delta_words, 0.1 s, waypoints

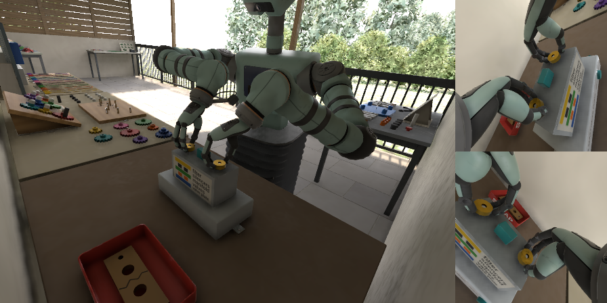R -87 251 534, 0 100 0, -64 0 -77, 22, tips 4 24 102, 23 60 105, 4 57 105. L -1 250 447, -1 100 0, 98 1 21, 22, tips 23 -23 103, 20 -59 105, 2 -57 105. Base. Camera 1185, 3 44 90, 100 -7 0

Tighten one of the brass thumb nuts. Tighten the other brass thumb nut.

R right 1 near 1 tipaway 0 open 15t506489501i499509500m500510500 L up 1 tipaway 0 open 14t494511501i500491500m501490500 B500500500
